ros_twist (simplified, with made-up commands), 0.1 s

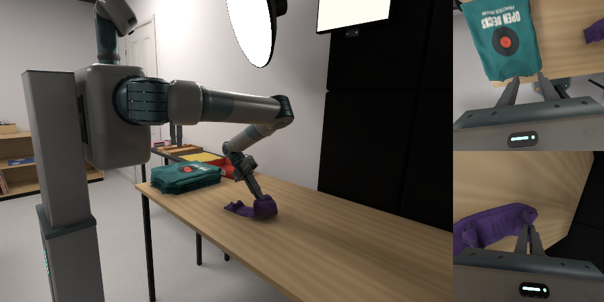R 544 -207 81, 0 -70 -71, -1 -71 70, 7. L 426 262 258, 0 0 -100, -1 -100 0, 51. Base. Camera -214 -867 512, 64 74 -22, 76 -65 0

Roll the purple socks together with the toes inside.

right_twist: {linear: {x: -0.012, y: 0.049, z: -0.029}, angular: {x: -0.51, y: -0.04, z: 0.30}}
right_gripper: {position: 0.005}
left_twist: {linear: {x: 0.000, y: 0.000, z: 0.000}, angular: {x: 0.00, y: 0.00, z: 0.00}}
left_gripper: {position: 0.051}
cmd_vel: {linear: {x: 0.000, y: 0.000}, angular: {z: 0.00}}
